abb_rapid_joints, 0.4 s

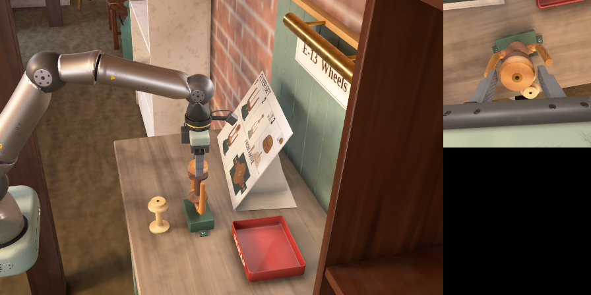R joints 3 28 -13 75 6 78 172, 598 -112 191, 0 0 -100, -14 -99 0, 62. Torso joints 445. Camera 349 -1200 957, 23 81 -54, 97 -26 3
MoveAbsJ [3.2,28.2,-12.5,74.5,6.0,78.2,172.3], vmax, fine, tool0;
g_MoveTo 62.3;
Set_torso [445.0];

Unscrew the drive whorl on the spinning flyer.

MoveAbsJ [3.0,28.0,-12.6,74.8,5.7,77.9,172.6], vmax, fine, tool0;
g_MoveTo 40.2;
